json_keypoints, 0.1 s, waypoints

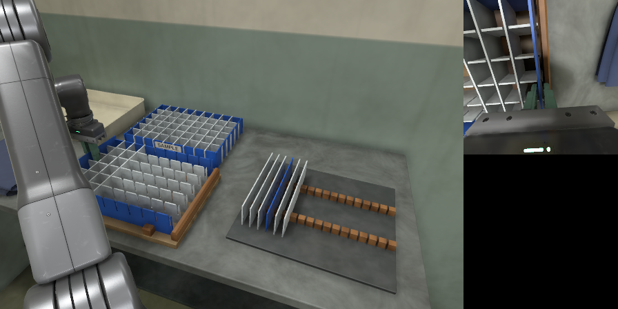R 524 442 77, 1 -1 -100, 0 100 -1, 13. Base. Camera -76 -238 630, 78 29 -56, 35 -94 0
{"arm": {"points": [522.7, 443.1, 196.6, 524.3, 425.6, 76.8, 524.3, 458.1, 76.5]}, "base": [0.0, 0.0, 0.000]}

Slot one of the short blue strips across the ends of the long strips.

{"arm": {"points": [521.6, 442.0, 196.6, 521.8, 425.3, 76.6, 521.8, 457.9, 76.5]}, "base": [0.2, -0.4, 0.000]}
